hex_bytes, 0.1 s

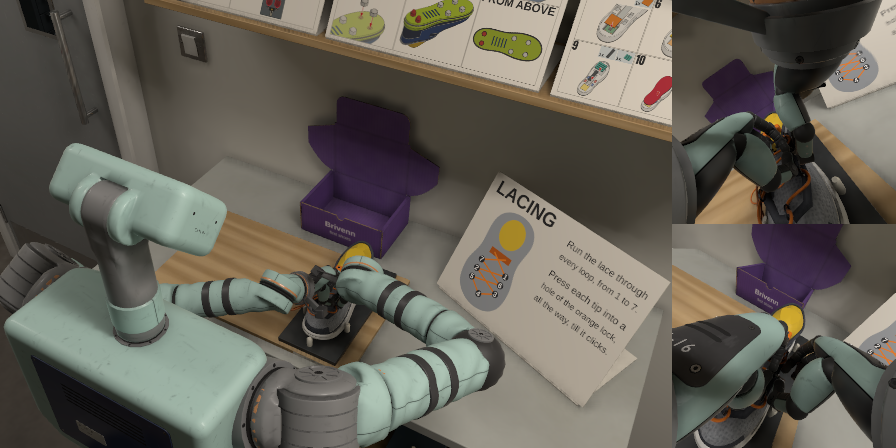R 20 1057 976, -36 93 10, 50 10 86, 5, tips 15 27 91, 15 53 92, 5 36 62. L 6 1053 984, 38 91 16, -39 32 -86, 0, tips 15 -32 90, 17 -44 92, 6 -37 52. Base. Camera 1150, 0 65 76, 100 0 0

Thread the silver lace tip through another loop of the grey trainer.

8057FF801800800800EE2800800800800800800800800800800800800800800800FFF800800800800800800800800800800800800
